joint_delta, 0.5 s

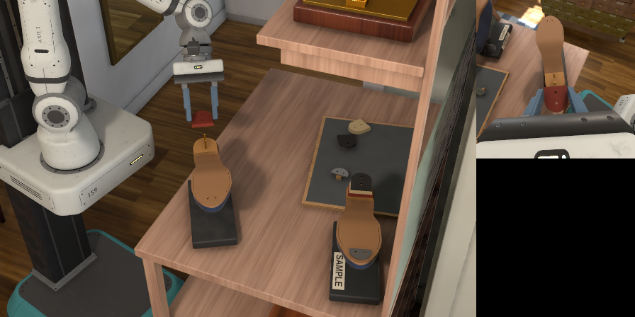R joints -41 -2 129 -42 60 -69, 404 132 185, 39 -42 -82, -72 -69 1, 48. Torso joints 444. Camera 1234 -748 1073, -49 59 -65, 79 62 -3

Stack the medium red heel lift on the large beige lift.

R573512495480455455490
